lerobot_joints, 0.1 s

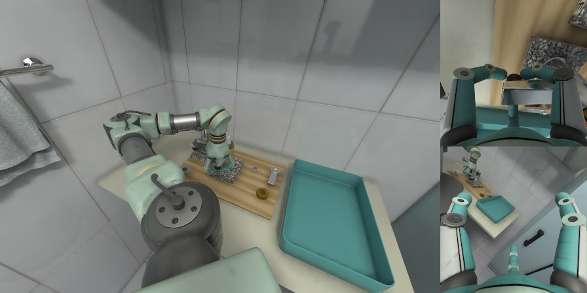R joints 18 53 43 125 -76 97 -138, 301 -285 405, 34 94 -7, 94 -33 7, 142, tips 0 -82 147, 71 41 147, -71 41 147. L joints 94 115 -94 121 -128 111 57, 188 569 100, 0 0 -100, 5 100 0, 26, tips 0 21 132, 18 -10 132, -18 -11 132. Torso joints 412. Base. Head 72 35. Camera 42 92 575, 25 77 -58, 95 -31 1
{"right_j1.pos": 18.0, "right_j2.pos": 52.6, "right_j3.pos": 43.5, "right_j4.pos": 125.1, "right_j5.pos": -76.1, "right_j6.pos": 97.4, "right_j7.pos": -138.5, "right_grip.pos": 100, "right_thumb_x.pos": 0.0, "right_thumb_y.pos": -81.8, "right_thumb_z.pos": 146.7, "right_index_x.pos": 70.7, "right_index_y.pos": 40.8, "right_index_z.pos": 146.7, "right_middle_x.pos": -70.7, "right_middle_y.pos": 40.8, "right_middle_z.pos": 146.7, "left_j1.pos": 94.1, "left_j2.pos": 115.0, "left_j3.pos": -93.9, "left_j4.pos": 120.7, "left_j5.pos": -127.7, "left_j6.pos": 110.9, "left_j7.pos": 56.8, "left_grip.pos": 18, "left_thumb_x.pos": 0.0, "left_thumb_y.pos": 20.9, "left_thumb_z.pos": 132.0, "left_index_x.pos": 17.5, "left_index_y.pos": -10.4, "left_index_z.pos": 131.7, "left_middle_x.pos": -17.9, "left_middle_y.pos": -11.1, "left_middle_z.pos": 132.3, "t1.pos": 412.0, "forward.pos": 0.0, "left.pos": 0.0, "turn_left.pos": 0.0, "pan.pos": 72.1, "tilt.pos": 35.2}

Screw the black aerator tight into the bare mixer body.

{"right_j1.pos": 18.0, "right_j2.pos": 52.6, "right_j3.pos": 43.5, "right_j4.pos": 125.1, "right_j5.pos": -76.1, "right_j6.pos": 97.4, "right_j7.pos": -138.4, "right_grip.pos": 100, "right_thumb_x.pos": 0.0, "right_thumb_y.pos": -81.8, "right_thumb_z.pos": 146.7, "right_index_x.pos": 70.7, "right_index_y.pos": 40.8, "right_index_z.pos": 146.8, "right_middle_x.pos": -70.7, "right_middle_y.pos": 40.8, "right_middle_z.pos": 146.8, "left_j1.pos": 93.2, "left_j2.pos": 115.1, "left_j3.pos": -93.4, "left_j4.pos": 120.8, "left_j5.pos": -127.3, "left_j6.pos": 110.2, "left_j7.pos": 51.8, "left_grip.pos": 18, "left_thumb_x.pos": 0.0, "left_thumb_y.pos": 21.4, "left_thumb_z.pos": 132.0, "left_index_x.pos": 17.2, "left_index_y.pos": -9.9, "left_index_z.pos": 131.6, "left_middle_x.pos": -18.3, "left_middle_y.pos": -11.2, "left_middle_z.pos": 132.3, "t1.pos": 411.8, "forward.pos": 0.1, "left.pos": -0.1, "turn_left.pos": 0.0, "pan.pos": 72.1, "tilt.pos": 35.2}
